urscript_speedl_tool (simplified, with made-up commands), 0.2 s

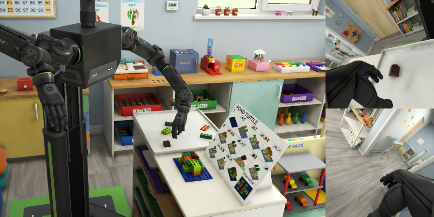R -301 488 992, -1 100 0, 63 1 -78, 81, tips 13 -10 103, 18 89 104, 3 90 105, -11 90 102, -24 88 86. L 116 852 1634, 5 100 -2, 38 0 92, 46, tips 13 -10 105, 20 -68 106, 5 -68 105, -8 -34 55, -18 -32 50. Base. Camera 910, 2 40 92, 100 -5 0

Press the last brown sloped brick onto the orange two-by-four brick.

right: speedl(in_tool([0.000, 0.000, 0.000, 0.00, 0.00, 0.00]), a=5)
right: rq_move(0)
right: set_thumb([0.000, 0.000, 0.000])
right: set_index([0.000, 0.000, 0.000])
right: set_middle([0.000, 0.000, 0.000])
right: set_ring([0.000, 0.000, 0.000])
right: set_little([0.000, 0.000, 0.000])
left: speedl(in_tool([0.009, -0.005, -0.016, -0.05, 0.07, -0.70]), a=5)
left: rq_move(111)
left: set_thumb([0.000, 0.000, 0.000])
left: set_index([0.000, 0.000, 0.000])
left: set_middle([0.000, 0.000, 0.000])
left: set_ring([0.000, 0.000, 0.000])
left: set_little([0.000, 0.000, 0.000])
set_base([0.000, 0.000, 0.00])
